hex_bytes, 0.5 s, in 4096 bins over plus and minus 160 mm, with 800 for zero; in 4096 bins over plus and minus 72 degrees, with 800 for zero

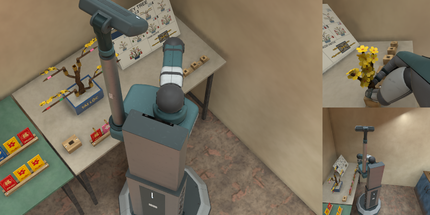R 15 2119 1306, -50 64 58, 75 0 66, 2, tips 15 33 124, 16 58 125, 6 44 67. Base. Camera 2172, 0 88 48, 100 1 0

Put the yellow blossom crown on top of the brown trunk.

85A7FE7B7800800800FFF8008008008008008008028107C7800800800
